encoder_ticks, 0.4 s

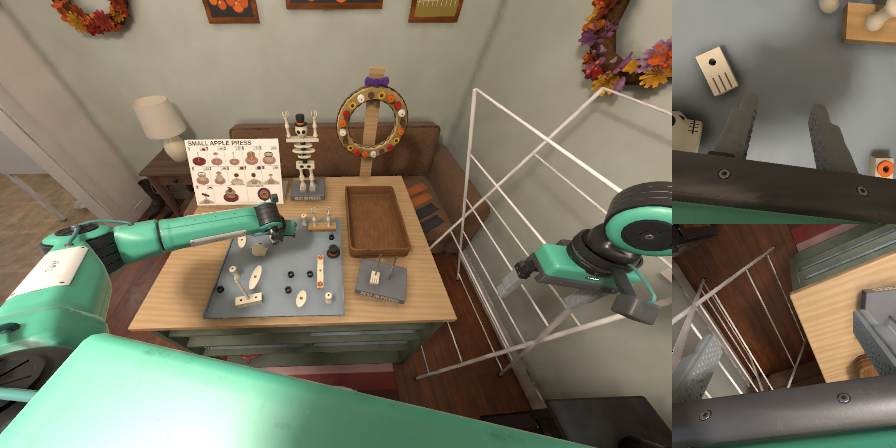R joints -23 123 19 136 107 -64 54, 389 -323 345, 0 0 -100, 0 100 0, 110. L joints 58 52 -83 99 -137 61 63, 641 305 93, 45 4 -89, 9 -100 1, 43. Torso joints 730. Base. Head 11 47. Camera 133 15 746, 67 13 -73, 19 -98 0
1790,3445,2259,3597,3264,1324,2661,110,2711,2639,1107,3172,492,2741,2766,43,730,0,0,2048,2171,2582

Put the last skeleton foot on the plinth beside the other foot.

1790,3445,2259,3597,3264,1324,2662,110,2688,2633,1136,3120,454,2794,2907,43,730,0,0,2048,2170,2582
